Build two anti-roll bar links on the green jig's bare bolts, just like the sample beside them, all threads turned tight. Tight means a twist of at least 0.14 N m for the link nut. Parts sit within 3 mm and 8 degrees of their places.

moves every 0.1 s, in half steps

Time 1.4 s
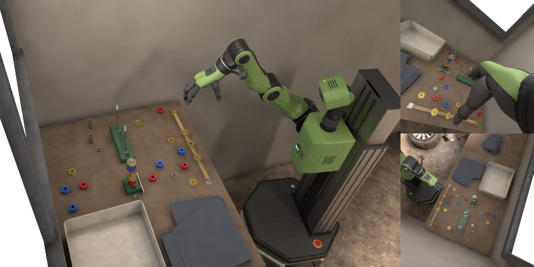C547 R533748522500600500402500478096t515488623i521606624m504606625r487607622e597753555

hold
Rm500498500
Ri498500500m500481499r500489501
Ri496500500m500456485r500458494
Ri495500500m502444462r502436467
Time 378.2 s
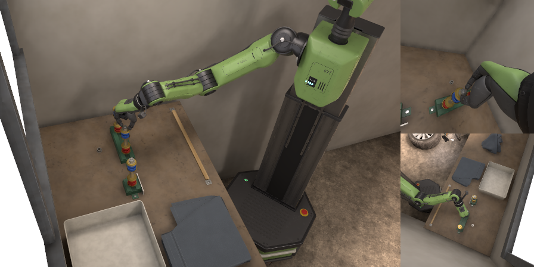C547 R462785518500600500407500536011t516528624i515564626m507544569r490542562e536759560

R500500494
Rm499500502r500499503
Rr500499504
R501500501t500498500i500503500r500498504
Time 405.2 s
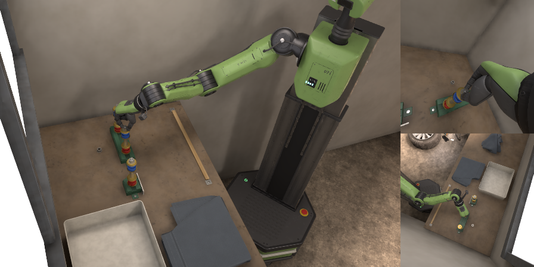C547 R463786517499600500406499534003t517534624i516561624m507544563r490544555e536760560

R501506501497506500500
R501506501497508500500t510538479
hold
R501506501499506499500
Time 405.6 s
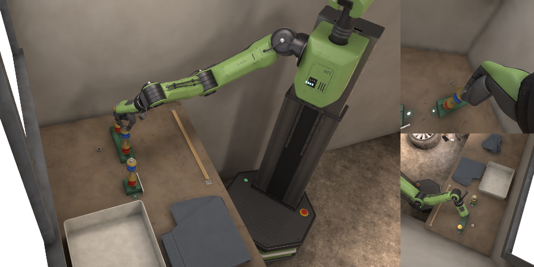C547 R463786517498600499407499537003t517534624i516560624m507544563r490544555e536760561

R501506501499506499500
R501506501499506499500
R501506501499506499500
R501506501499506499500
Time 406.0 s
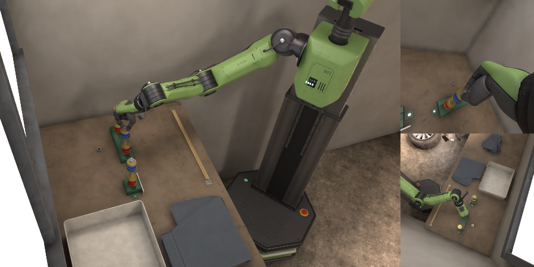C547 R463786517498600497408499539003t517534624i516560624m507544563r490544555e536760561

R501506501499506499500
R501506501499506499500
R501506501499506499500
R501506501499506499500
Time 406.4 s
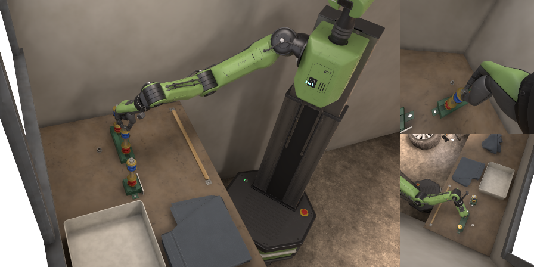C547 R463786517498600496409500542003t517534624i516560624m507544563r490544555e536760561

R501506501499506499500
hold
R501506501499506499500
hold
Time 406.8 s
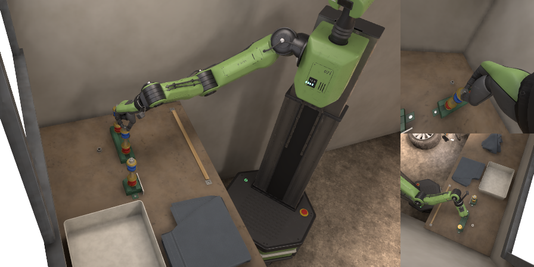C547 R463786517497600495410500544003t517534624i516560624m507544563r490544555e536760561

R501506501499506499500
hold
Rt509538479
hold
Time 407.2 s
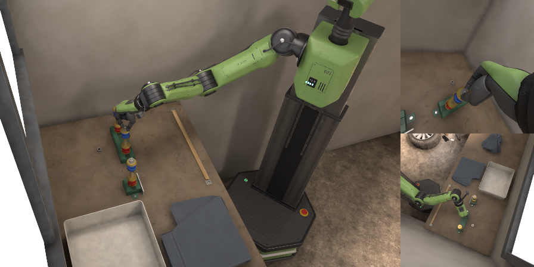C547 R463786517497600494411500545003t517534624i516560624m507544563r490544555e536760561

hold
hold
R501506501499504499500
R501506501497506500500
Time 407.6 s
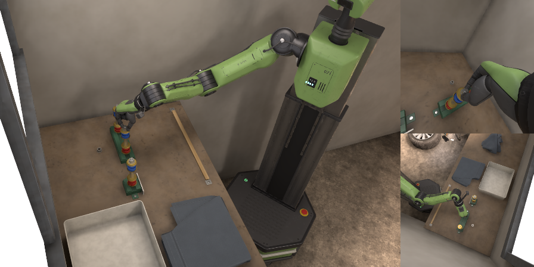C547 R463786517497600494411500546003t516534624i516560624m507544563r490544555e536760561

hold
R501506501499504499500
R501506501499506499500
hold
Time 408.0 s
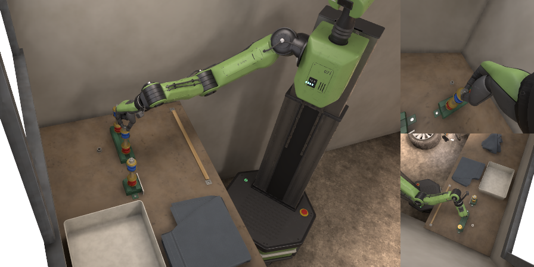C547 R463786517496600492412500548003t516534624i516560624m507544563r490544555e536760561

R501506501499504499500
R501506501499504499500
R501504501497506500500
hold
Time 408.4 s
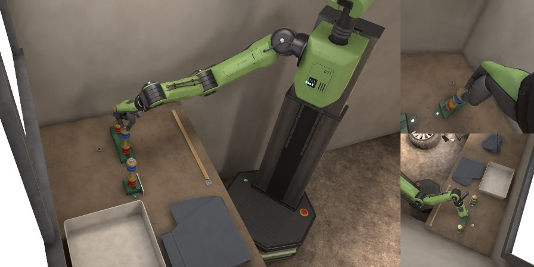C547 R463786517496600491413501550003t516534624i516560624m507544563r490544555e536760561

R501506501499504499500
R501504501499504499500
R501504501499506499500
R501504501497506500500
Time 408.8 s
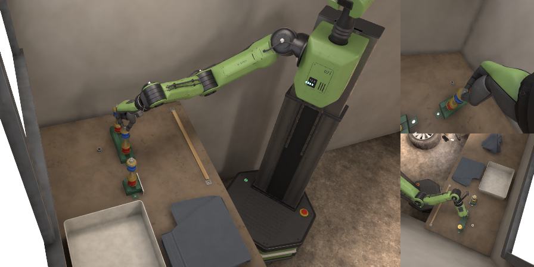C547 R463786517495599490414501552003t516534624i516560624m507544563r490544555e536760561

hold
hold
R501504501499504499500
hold
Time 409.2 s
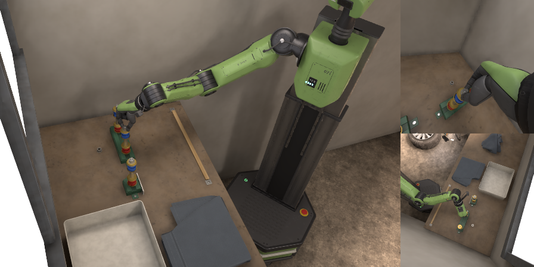C547 R463786517494599489415501553003t516534624i516560624m507544563r490544555e536760561

hold
hold
hold
Rt504521492i503482493
